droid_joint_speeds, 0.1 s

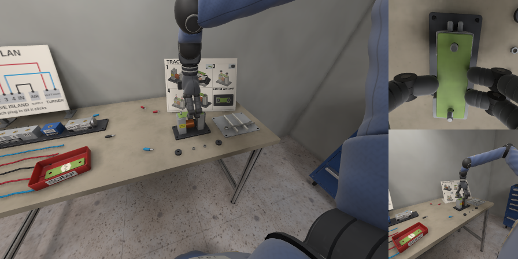R joints 138 32 -120 121 -67 32 -8, 631 -131 105, 1 1 -100, -100 -5 -1, 32, tips 0 -29 159, 15 25 160, -15 25 160. Torso joints 458. Base. Head -14 40. Camera 138 -25 433, 74 -18 -65, -24 -97 0

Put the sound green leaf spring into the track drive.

[0.00, 0.00, 0.00, 0.00, 0.00, 0.00, 0.00, 0.78, 0.000, -0.015, 0.000, 0.000, 0.015, 0.000, 0.000, 0.015, 0.000, 0.000, 0.000, 0.000, 0.00, 0.00, 0.00]
